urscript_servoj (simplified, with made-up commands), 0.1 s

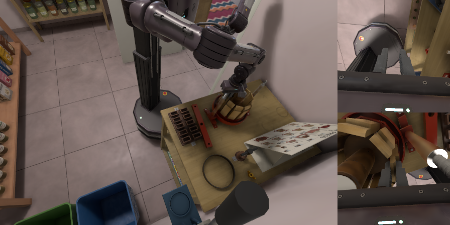R joints 95 8 -119 86 -63 6 -143, 471 -11 929, 1 -1 -100, -75 -66 0, 8. L joints 89 58 -126 131 -60 -24 -143, 280 214 895, 0 0 -100, 86 -50 0, 22. Torso joints 824. Base. Camera 480 -615 1618, -25 42 -87, 79 61 6
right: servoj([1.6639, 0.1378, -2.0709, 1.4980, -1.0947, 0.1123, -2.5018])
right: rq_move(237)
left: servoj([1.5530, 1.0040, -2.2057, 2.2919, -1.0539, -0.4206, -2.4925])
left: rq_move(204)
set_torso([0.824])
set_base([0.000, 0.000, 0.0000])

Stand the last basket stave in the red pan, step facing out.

right: servoj([1.6640, 0.1354, -2.0707, 1.4945, -1.0970, 0.1150, -2.5029])
right: rq_move(204)
